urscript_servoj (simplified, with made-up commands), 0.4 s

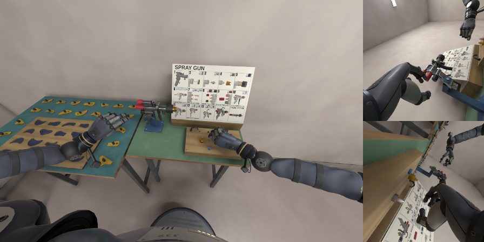R joints 60 62 -99 118 -78 -23 57, 521 -124 918, 97 19 -16, -19 98 2, 8, tips 18 30 107, 18 64 108, 6 44 74, -10 40 66, -21 39 60. L joints 57 89 -100 110 -128 -57 160, 469 314 988, 89 -38 -25, 4 62 -78, 30, tips 15 -25 125, 24 -70 125, 6 -69 126, -10 -40 66, -21 -40 59. Torso joints 684. Base. Camera 129 9 1394, 67 8 -74, 12 -99 0
right: servoj([1.0390, 1.0860, -1.7273, 2.0655, -1.3561, -0.3934, 0.9879])
right: rq_move(233)
right: set_thumb([0.018, 0.030, 0.107])
right: set_index([0.018, 0.064, 0.108])
right: set_middle([0.006, 0.044, 0.074])
right: set_ring([-0.010, 0.040, 0.066])
right: set_little([-0.021, 0.039, 0.060])
left: servoj([0.9946, 1.5542, -1.7420, 1.9150, -2.2388, -1.0024, 2.7896])
left: rq_move(176)
left: set_thumb([0.015, -0.025, 0.125])
left: set_index([0.024, -0.070, 0.125])
left: set_middle([0.006, -0.069, 0.126])
left: set_ring([-0.010, -0.040, 0.066])
left: set_little([-0.021, -0.040, 0.059])
set_torso([0.684])
set_base([0.000, 0.000, 0.0000])

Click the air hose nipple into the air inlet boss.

right: servoj([1.0095, 1.1034, -1.7292, 2.0002, -1.5529, -0.3544, 1.1828])
right: set_index([0.017, 0.063, 0.107])
right: set_middle([0.006, 0.044, 0.075])
right: set_ring([-0.010, 0.040, 0.067])
right: set_little([-0.021, 0.040, 0.059])
left: servoj([0.9943, 1.5545, -1.7422, 1.9157, -2.2384, -1.0023, 2.7888])
left: rq_move(177)
left: set_thumb([0.015, -0.025, 0.124])
left: set_ring([-0.010, -0.040, 0.065])
set_base([0.000, 0.000, -0.0004])
